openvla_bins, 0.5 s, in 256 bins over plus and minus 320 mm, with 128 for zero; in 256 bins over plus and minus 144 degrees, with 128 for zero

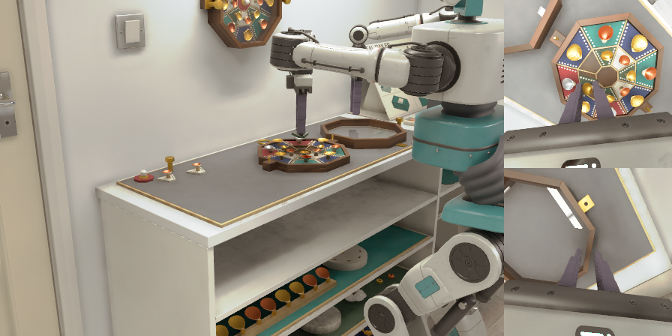R 359 -203 2070, 1 95 32, -6 -32 95, 27. L 147 -120 1787, 1 95 32, 3 32 -95, 21. Base. Camera 550, -1 -95 -32

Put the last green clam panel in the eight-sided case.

128 128 128 128 128 128 55 129 135 133 128 129 128 31 128 128 128
